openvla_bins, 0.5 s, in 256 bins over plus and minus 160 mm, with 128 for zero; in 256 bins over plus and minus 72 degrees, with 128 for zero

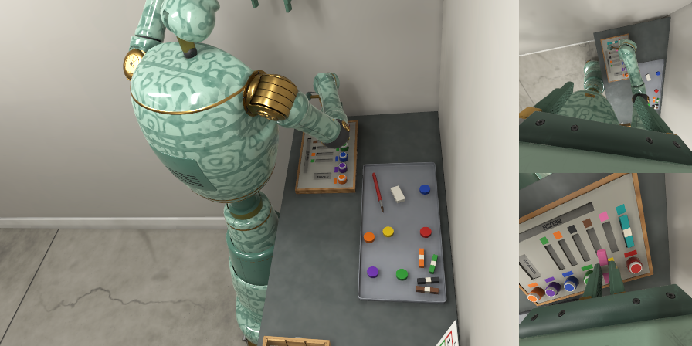R 280 -174 1891, 22 67 71, 27 -74 61, 13. L 36 -506 1499, 23 66 72, 82 27 -51, 110. Base. Camera 1390, -23 -66 -72

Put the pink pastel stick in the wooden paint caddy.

110 122 150 126 122 121 18 128 128 128 128 128 128 255 128 128 128
